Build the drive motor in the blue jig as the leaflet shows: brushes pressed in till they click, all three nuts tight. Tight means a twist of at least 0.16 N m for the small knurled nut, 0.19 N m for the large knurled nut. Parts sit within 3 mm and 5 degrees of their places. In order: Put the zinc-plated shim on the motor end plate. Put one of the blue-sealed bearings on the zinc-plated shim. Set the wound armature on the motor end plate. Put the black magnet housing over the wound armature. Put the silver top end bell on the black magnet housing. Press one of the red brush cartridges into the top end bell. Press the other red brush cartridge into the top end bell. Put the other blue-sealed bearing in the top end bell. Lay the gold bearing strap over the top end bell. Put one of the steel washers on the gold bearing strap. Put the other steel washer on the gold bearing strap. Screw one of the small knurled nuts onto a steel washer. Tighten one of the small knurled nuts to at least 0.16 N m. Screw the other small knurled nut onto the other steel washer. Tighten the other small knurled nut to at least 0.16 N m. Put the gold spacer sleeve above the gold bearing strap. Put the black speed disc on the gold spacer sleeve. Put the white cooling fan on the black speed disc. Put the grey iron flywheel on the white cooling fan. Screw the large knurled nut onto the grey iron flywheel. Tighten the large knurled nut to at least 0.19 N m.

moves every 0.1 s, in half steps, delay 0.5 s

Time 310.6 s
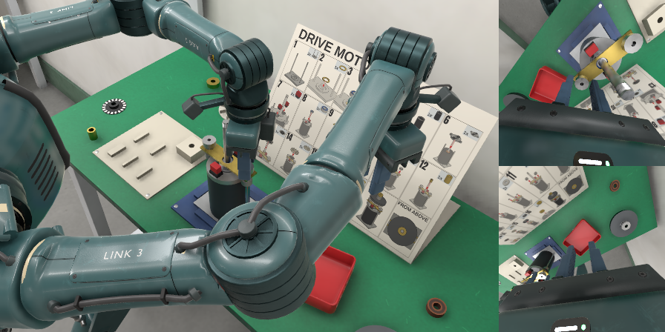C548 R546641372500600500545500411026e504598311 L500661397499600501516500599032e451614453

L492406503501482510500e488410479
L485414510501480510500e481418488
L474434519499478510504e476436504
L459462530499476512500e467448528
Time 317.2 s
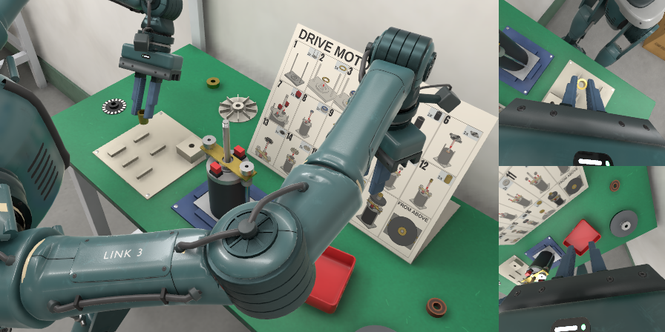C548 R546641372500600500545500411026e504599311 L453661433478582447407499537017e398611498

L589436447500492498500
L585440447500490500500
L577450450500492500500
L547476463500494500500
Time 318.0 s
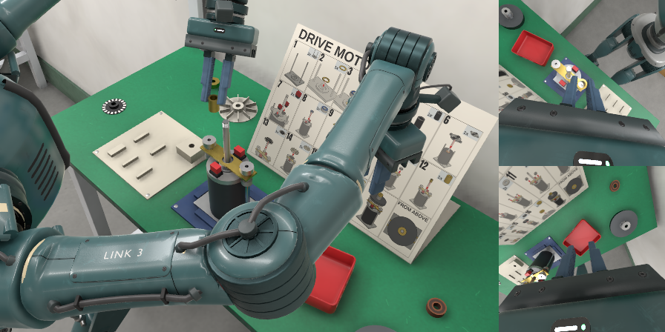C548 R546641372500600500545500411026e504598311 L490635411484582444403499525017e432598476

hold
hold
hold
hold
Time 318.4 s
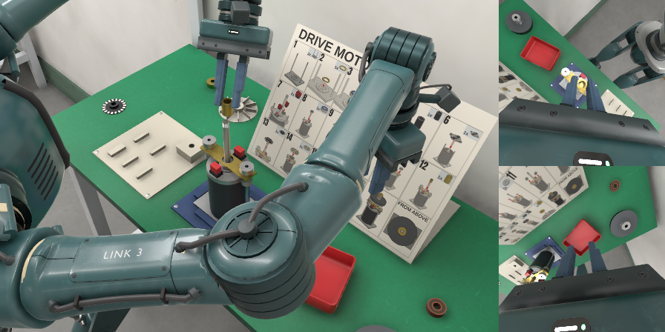C548 R546640372500600500545500411026e504598311 L492635408485582444403499524017e434598474

L498502496
L497504490
L497506486498500498500
L497506486496500498500
L497504492492500501500
L500502498490500503500
L500502502492500503500
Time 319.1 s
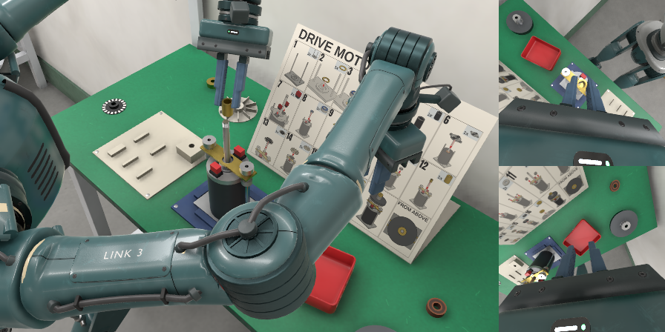C548 R546641372500600500545500411026e504598311 L492635407486582444403500524017e434598474

hold
L500500500
hold
hold
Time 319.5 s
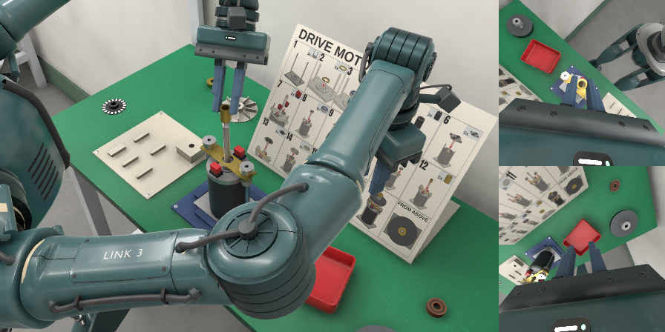C548 R546640372500600500545500411026e504598311 L491636405486580441403500524017e434600475

L500506500
L500510500
L500512500
L500512502
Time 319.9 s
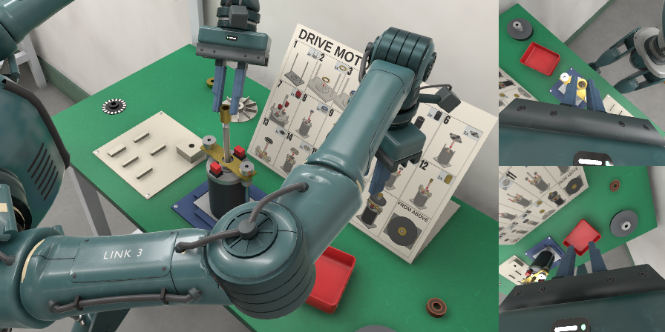C548 R546641372500600500545500411026e504598311 L491636405485578439403500524017e434601475

L500512502
L500512500502500498500
L500512498506500497500
L500510498512500497500
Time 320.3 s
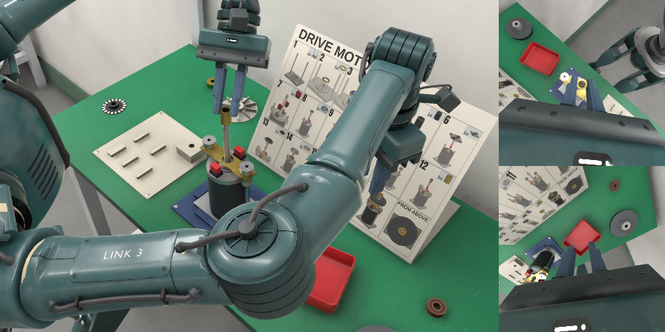C548 R546641372500600500545500411026e504598311 L491638405485578439403500524017e434602475

L500506498
hold
hold
hold
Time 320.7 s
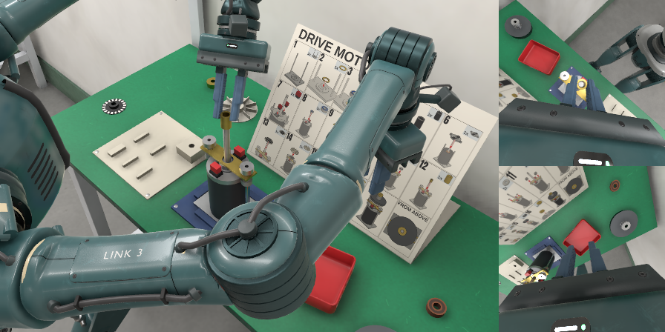C548 R546641372500600500545500411026e504598311 L491640405486579440403501524017e434602475

L500512500
L500526500e502504500
L500542500
L502552500
L500558500
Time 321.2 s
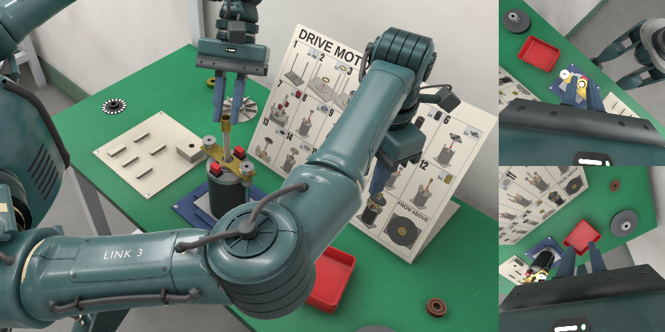C548 R546641372500600500545500411026e504598311 L491641405486581444403501524017e434601475

L500554500
L502540500
L500526500
L500512500
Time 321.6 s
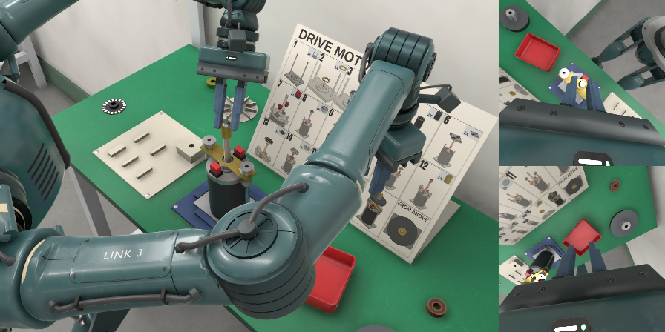C548 R546641372500600500545500411026e504599311 L491647405486581444403501524017e435604475

hold
hold
hold
hold
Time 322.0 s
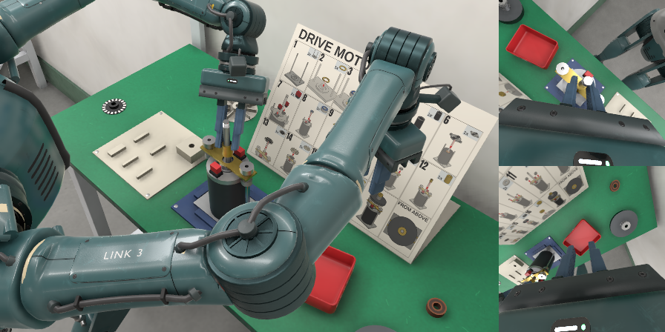C548 R546640372500600500545500411026e504599311 L491657405486581444403501524017e435608476

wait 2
L500502500
L500506500500502500500
L500508500
L500508500
L500506500
L500504500
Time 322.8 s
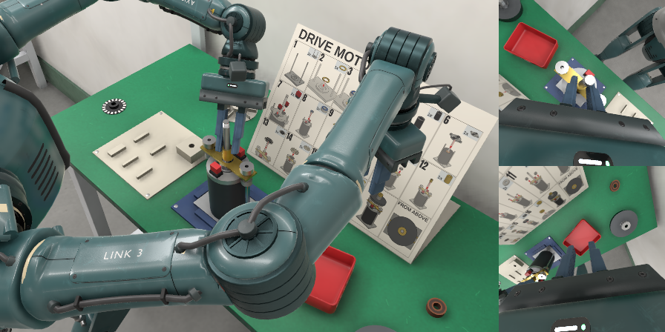C548 R546641372500600500545500411026e504599311 L491658405486582444403501524017e435609476

hold
hold
hold
L500500500500500500510
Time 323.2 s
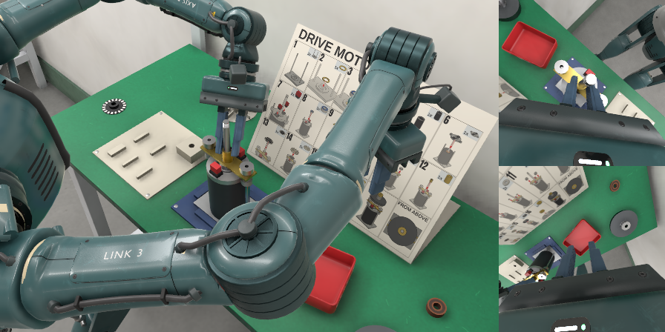C548 R546641372500600500545500411026e504599311 L491660405486581444403501525017e435610476

hold
hold
hold
L502494502
L503486506
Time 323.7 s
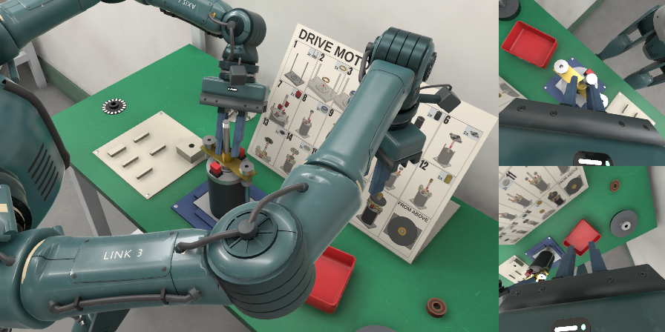C548 R546641372500600500545500411026e504599311 L491660405486582444403501525018e435610476

L504478522500498500500
L507478546502496500500
L498486564500494500500
L481502574500490500500e454496541
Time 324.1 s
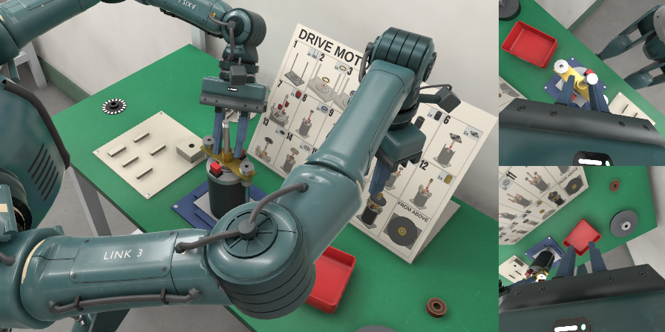C548 R546641372500600500545500411026e504599311 L491660405486582444403500525027e435610476

L460516576500488500512
L442526578500486500500
L427532576500486500500
L417538571500486500500
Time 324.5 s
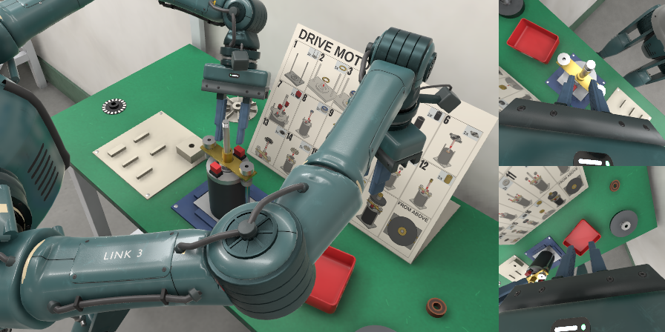C548 R546641372500600500545500411026e504599311 L492656413487582444403500523027e432608479

L410540567500486500500e386514548
L408540568500486502500
L411538569500486502500
L411540573498486502500
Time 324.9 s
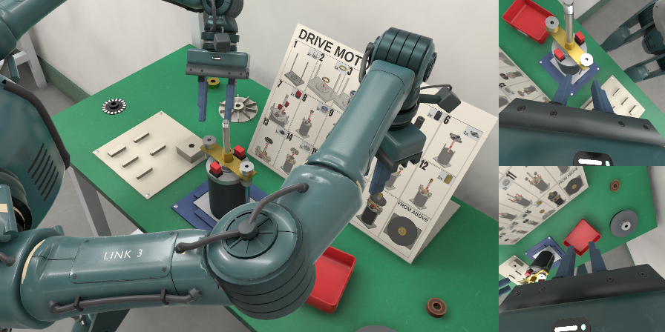C548 R546641372500600500545500411026e504599311 L481661429493582443401501513039e416610491

L415538577500484500500
L418538581500484500500
L422538582500486500500
L424538584500486502500
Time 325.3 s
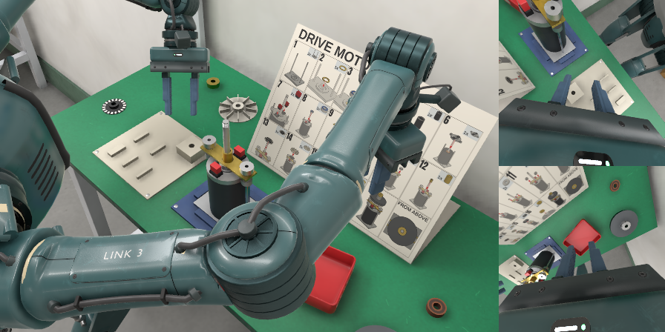C548 R546641372500600500545500411026e504599311 L462669444499582443400501502039e391614499

L424536586500484502500
L424536586500484500500
L426538586500484500500
L430538581500486502500
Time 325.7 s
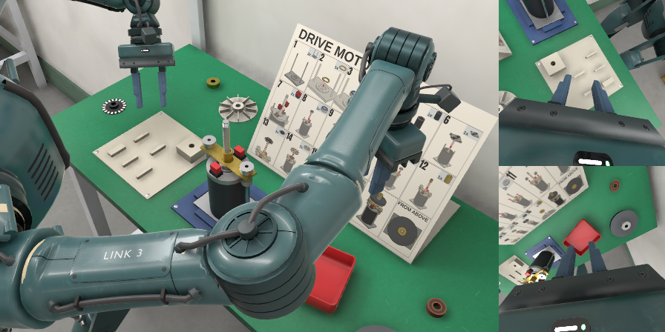C548 R546640372500600500545500411026e504599311 L444677461506582442400501491039e367619499

L448536564500490502500
L471530535502494500500
L491522511
hold
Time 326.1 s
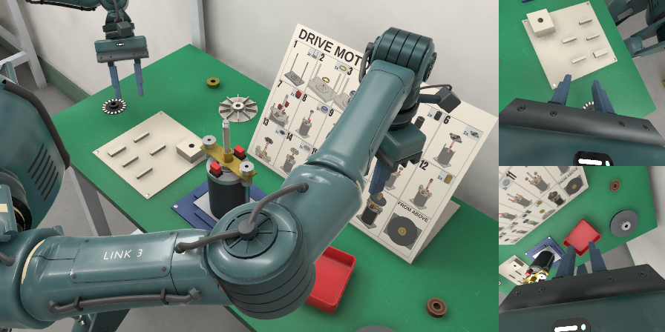C548 R546640372500600500545500411026e504599311 L428685479512581443402501479039e350621494

hold
hold
hold
hold
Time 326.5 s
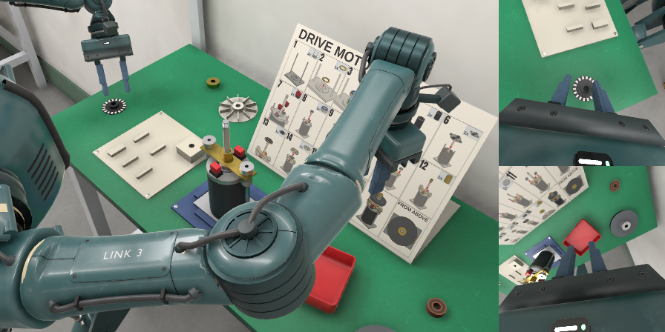C548 R546641372500600500545500411026e504599311 L420691487515582444403500474039e345621492

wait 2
L490506497
L479512496
L479526496
L488534497
L496532498
L500520500
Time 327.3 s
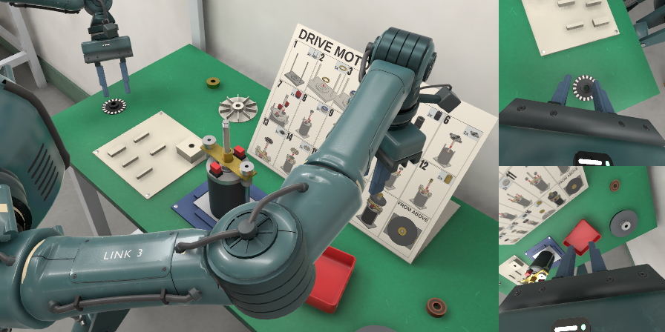C548 R546641372500600500545500411026e504599311 L420691487515582445403500475039e345621492

L500510500
hold
hold
L500500500500498500494
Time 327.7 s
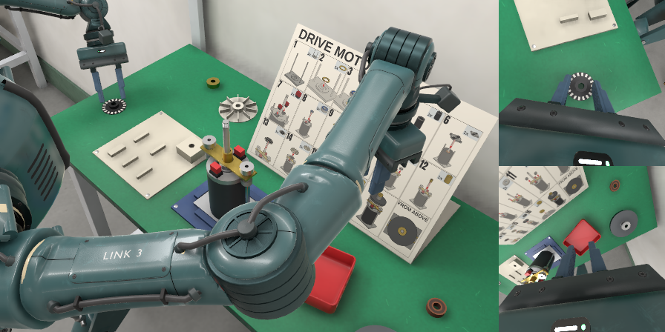C548 R546641372500600500545500411026e504599311 L417697486515582445403500475039e345621492

hold
L500500500500500500494
hold
L500500500500500500494
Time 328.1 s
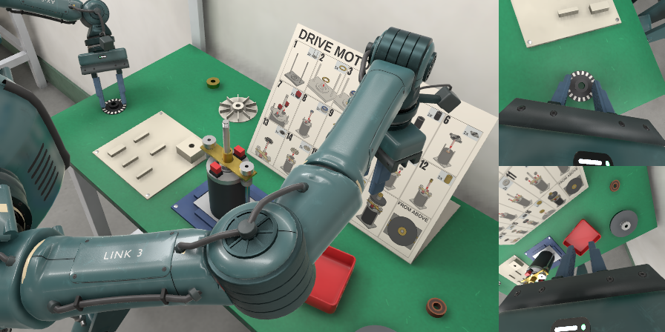C548 R546641372500600500545500411026e504599311 L417699486515582445403500475039e345621492

hold
L500500500500500500494
hold
hold
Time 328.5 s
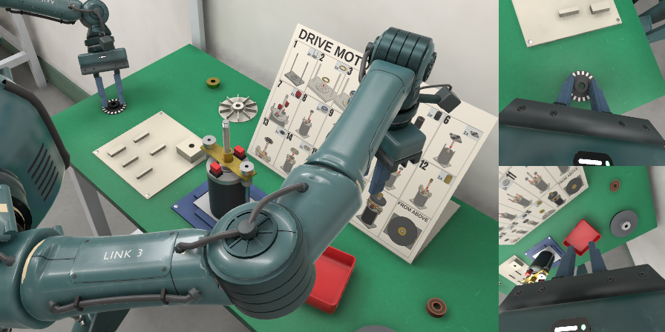C548 R546641372500600500545500411026e504599311 L417699486515582445403500474028e345621492

hold
L500488500
L502476498
L518460480
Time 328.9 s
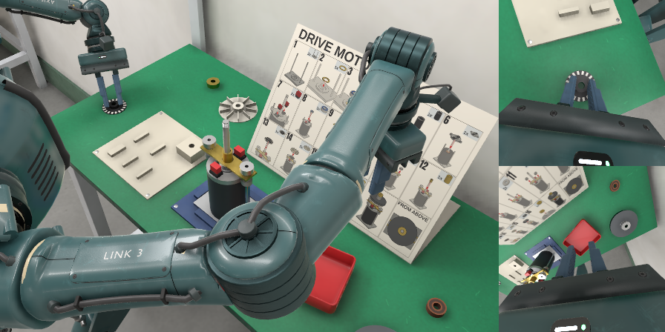C548 R546641372500600500545500411026e504599311 L417699486515582445403500474021e345621492

L538448460
L557442444
L564440437
L568440433498500500500
L569440429
Re500502500 L571442428e561488522
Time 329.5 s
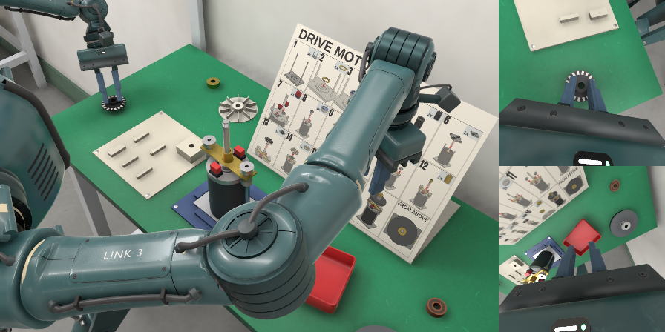C548 R545640372500600500545500411026e504599311 L419693484515582445403500474021e344621492

L571440428
L571438430500500500500
L569442429
L571442428
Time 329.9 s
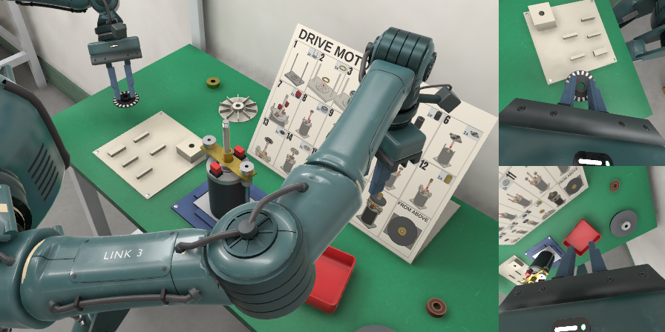C548 R546640372500600500545500411026e504599311 L433680471515582445403500474021e352621495

L571442430
L571442430
L569442431
L571440430e591458485
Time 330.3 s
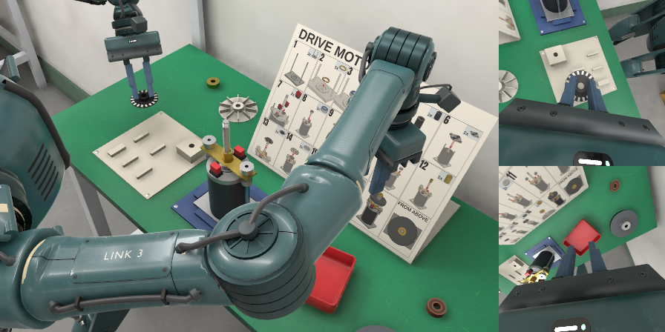C548 R546640372500600500545500411026e504599311 L448668456515582445403500474021e368616499

L573440430
L571442430500498500500
L569444431
L568448433
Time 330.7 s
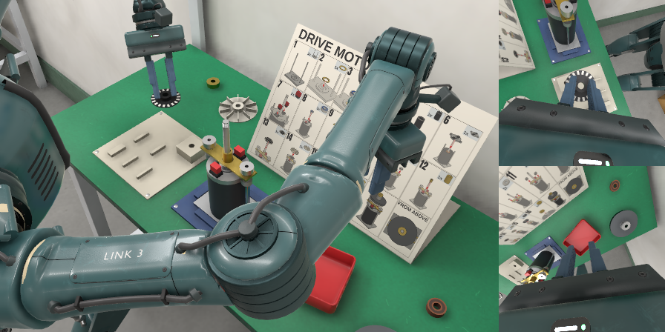C548 R546641372500600500545500411026e504599311 L463656441515582445403500474021e387610499

L560456438
L540478456e545478469
L517498474
L503506492
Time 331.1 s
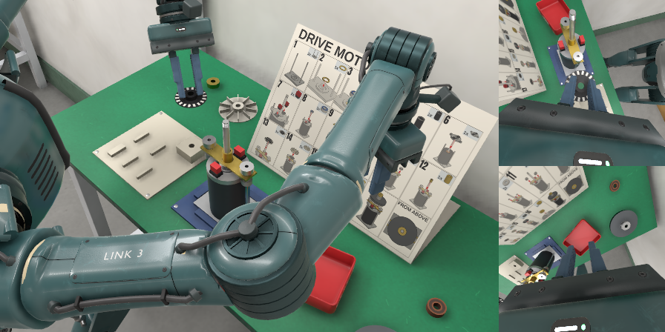C548 R546641372500600500545500411026e504599311 L479644426515582445404500473021e407602493

L500506498
L500502500
hold
hold
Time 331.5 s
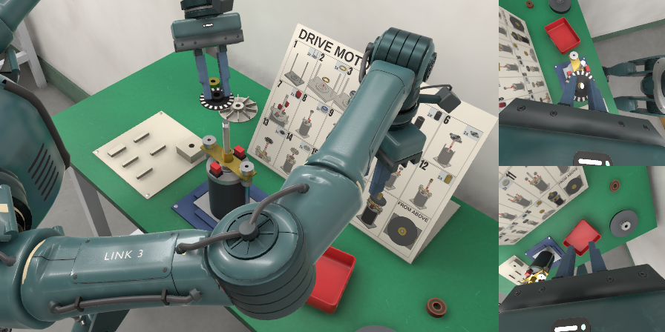C548 R546641372500600500545500410026e504599311 L489637415515582445404500473021e418597487

hold
hold
L503500490
L506502479498500498500
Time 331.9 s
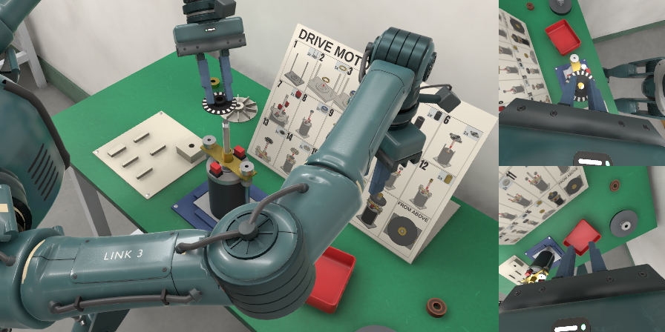C548 R546640372500600500545500411026e504599311 L489637414516582444404500473021e418598487

L511504469496500498500
L510504465494500499500
L510502465494500497500
L507502473
L504500483496500498500
hold
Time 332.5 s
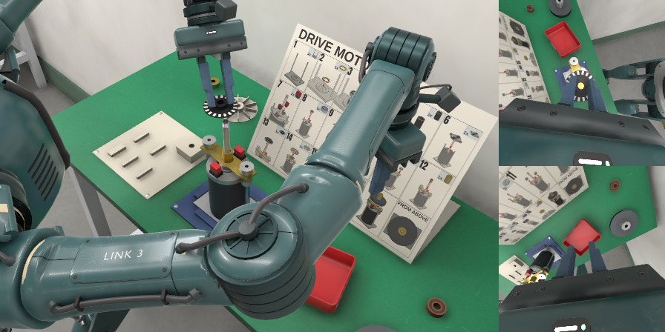C548 R546640372500600500545500411026e504599311 L490638410516581443404500473021e420598485

hold
hold
L500502500
L500506500
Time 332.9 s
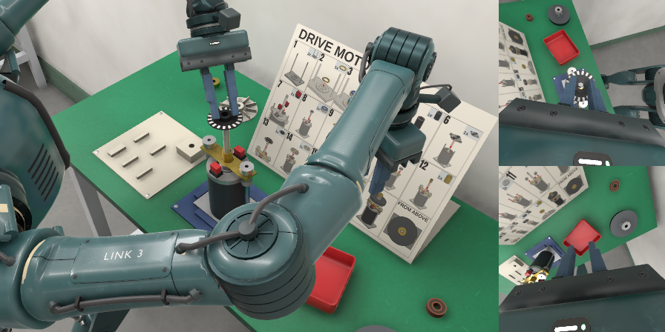C548 R546641372500600500545500411026e504599311 L492638405517579441404501473021e423598484

L500510502
L500510502
L500512502
L500512500502500500500
L500512500
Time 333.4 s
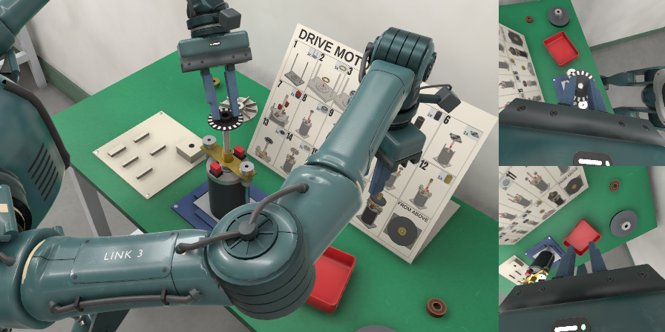C548 R546641372500600500545500411026e504599311 L492638405517578440404501473021e423599484

L500512500508498503500
L500512500512498503500
hold
L500502500
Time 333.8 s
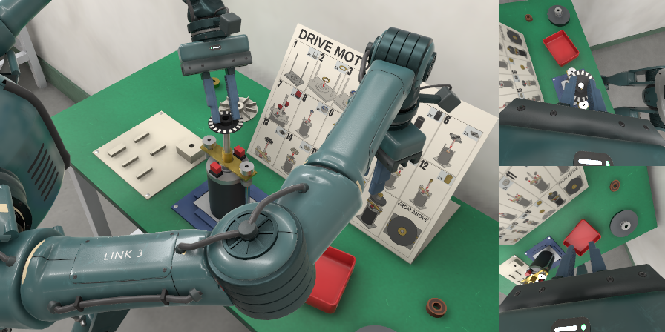C548 R546640372500600500545500411026e504599311 L492641405517578440404501473021e423600484

L500502502500500502500
hold
hold
L500512500
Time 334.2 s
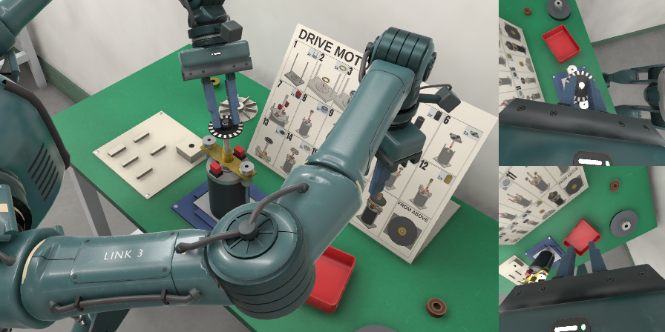C548 R546641372500600500545500410026e504599311 L492643405517582445404501472021e424598483

L500524498
L500540500
L500550502e504516502
L502546502e504514502
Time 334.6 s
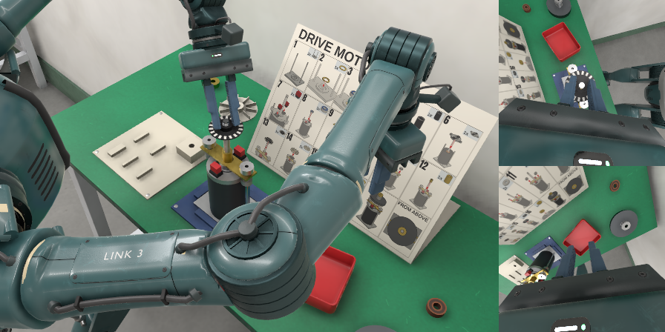C548 R546641372500600500545500411026e504599311 L492643405516582445404501472021e424598482

L500536500
L500520500
L500512500
hold
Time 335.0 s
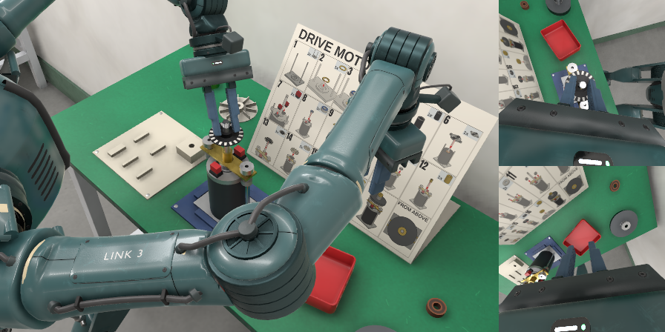C548 R546641372500600500545500411026e504599311 L492649405516582445404501472021e425601483

hold
hold
L500500500500500500510
hold
